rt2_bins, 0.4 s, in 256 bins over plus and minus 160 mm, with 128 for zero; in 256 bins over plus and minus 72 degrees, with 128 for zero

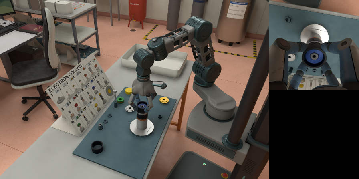R 364 259 176, 0 -1 -100, 38 93 -1, 52, tips 0 -36 156, 36 0 157, 0 36 157, -36 0 157. Camera -106 949 890, 48 -64 -59, -80 -60 0

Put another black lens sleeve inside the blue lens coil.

0 128 128 124 128 128 128 164 128 117 131 144 128 133 128 145 133 111 128 133
